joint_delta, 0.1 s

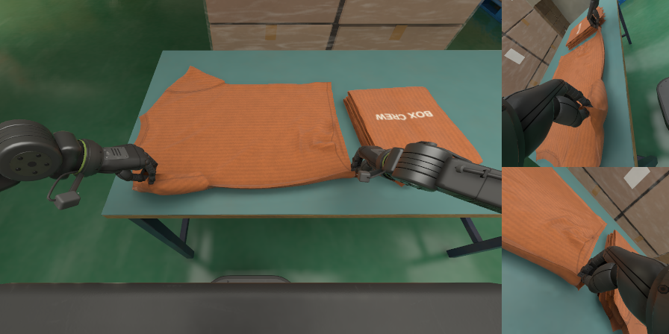R joints 41 80 -66 134 33 -59 67, 416 -282 49, 0 0 -100, 100 0 0, 0, tips 12 45 100, 18 46 105, 4 47 106, -10 40 102, -23 42 92. L joints 86 91 -99 139 85 -45 -9, 351 234 119, 0 0 -100, -58 82 0, 0, tips 10 -44 100, 19 -46 105, 1 -49 106, -11 -40 102, -23 -42 92. Torso joints 690. Base. Head 0 58. Camera 121 0 546, 53 0 -85, 0 -100 0

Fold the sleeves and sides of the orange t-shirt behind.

R512493509492521493485501t505522486i498480490m500488494r500500500l500500500 L526465533484503464570500t507478485i497519490m503513494r500500500l500500500 B500500500
